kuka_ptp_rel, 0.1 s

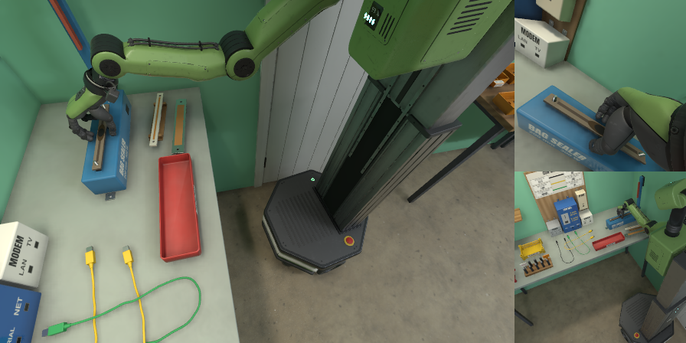R joints 45 4 60 -69 7, 718 -202 905, 0 2 -100, 99 -15 0, 40, tips 15 19 125, 24 74 125, 6 74 126, -10 40 66. Torso joints 728. Base. Camera 514 355 1419, -23 -50 -84, -93 36 4

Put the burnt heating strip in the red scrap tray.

GRIP(28.6)
SET_thumb({thumb_x 0.0, thumb_y 9.7, thumb_z 0.0})
SET_index({index_x 0.0, index_y -7.9, index_z 0.0})
SET_middle({middle_x 0.0, middle_y -9.0, middle_z 0.0})
